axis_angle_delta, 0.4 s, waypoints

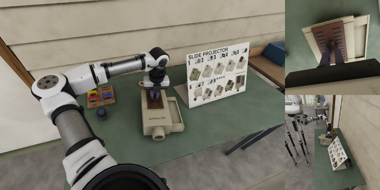R 648 -217 118, -1 0 -100, -25 -97 0, 13. Base. Camera 245 -24 621, 64 -20 -74, -30 -95 0

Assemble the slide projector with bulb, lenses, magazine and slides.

position: 0.0 0.0 0.0; rotation: -0.01 -0.06 -1.00 0.5; gripper: 2.3
base: 0.0 0.0 0.0
